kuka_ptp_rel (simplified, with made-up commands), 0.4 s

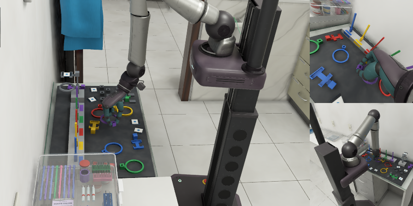R joints -7 64 0 115 -35 -39 20, 455 141 872, -8 18 -98, 89 45 1, 3, tips 15 33 123, 16 59 125, 7 44 64, -10 41 57, -21 41 52. Torso joints 854. Base. Camera 403 1453 1812, -7 -84 -54, -100 2 9

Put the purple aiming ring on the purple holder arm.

PTP_REL {A1 8.81, A2 -7.20, A3 2.72, A4 -6.95, A5 -43.79, A6 4.57, A7 24.02}
GRIP(0.0)
SET_middle({middle_x 0.1, middle_y 1.1, middle_z -0.7})
SET_ring({ring_x -0.3, ring_y 1.2, ring_z -0.6})
SET_little({little_x -0.4, little_y 0.9, little_z -0.4})
